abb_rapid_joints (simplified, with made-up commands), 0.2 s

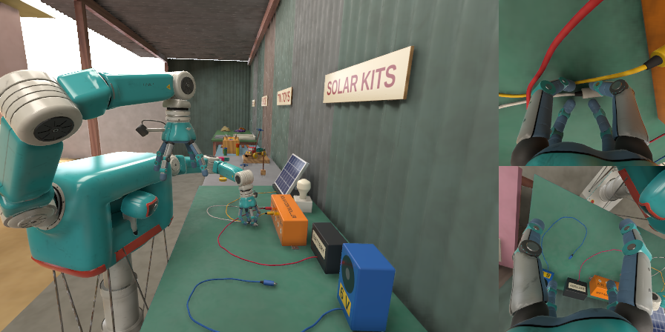R joints 131 49 -81 95 135 -98 -13, 332 -82 381, 0 0 -100, 0 100 0, 126, tips 0 -73 123, 72 0 123, 0 72 123, -72 0 123. L joints 15 81 -20 120 -105 79 72, 375 431 17, 17 -3 -98, 81 57 12, 34, tips 0 23 123, 22 0 122, 0 -24 123, -23 0 123. Torso joints 535. Base. Camera 705 -660 545, -29 93 -22, 95 30 2
T_ROB_R: MoveAbsJ [130.9,49.1,-80.6,95.2,134.8,-97.5,-13.3], v10, fine, tool0;
T_ROB_R: g_MoveTo 126.1;
T_ROB_R: Set_thumb [0.0,-72.5,123.2];
T_ROB_R: Set_index [72.4,0.0,123.3];
T_ROB_R: Set_middle [0.0,72.4,123.3];
T_ROB_R: Set_ring [-72.4,0.0,123.3];
T_ROB_L: MoveAbsJ [14.7,81.3,-20.2,119.5,-104.6,79.4,71.6], v10, fine, tool0;
T_ROB_L: g_MoveTo 33.8;
T_ROB_L: Set_thumb [0.0,23.5,123.2];
T_ROB_L: Set_index [21.5,0.0,122.0];
T_ROB_L: Set_middle [0.0,-23.7,123.1];
T_ROB_L: Set_ring [-23.5,0.0,123.0];
Set_torso [534.6];
Set_base [0.0,0.0,0.0];

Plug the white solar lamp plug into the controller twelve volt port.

T_ROB_L: MoveAbsJ [14.7,81.4,-20.0,119.6,-104.1,79.5,71.7], v10, fine, tool0;
T_ROB_L: g_MoveTo 34.5;
T_ROB_L: Set_thumb [0.0,23.8,123.3];
T_ROB_L: Set_index [28.5,0.0,124.5];
T_ROB_L: Set_middle [0.0,-24.2,123.5];
T_ROB_L: Set_ring [-24.4,0.0,123.1];
Set_base [-0.1,0.0,0.0];
